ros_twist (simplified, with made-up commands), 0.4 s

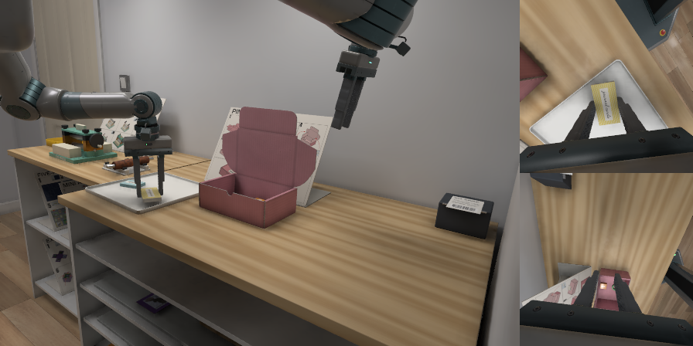R 740 -227 277, -2 21 -98, -99 -11 0, 37. L 482 246 34, 3 5 -100, -91 41 0, 51. Base. Camera -37 -671 375, 71 65 -26, 68 -73 4

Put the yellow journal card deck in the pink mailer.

right_twist: {linear: {x: -0.001, y: 0.001, z: 0.001}, angular: {x: 0.00, y: 0.00, z: 0.00}}
right_gripper: {position: 0.037}
left_twist: {linear: {x: 0.071, y: -0.071, z: 0.163}, angular: {x: -0.01, y: 0.01, z: -0.41}}
left_gripper: {position: 0.041}
cmd_vel: {linear: {x: 0.000, y: 0.000}, angular: {z: 0.000}}
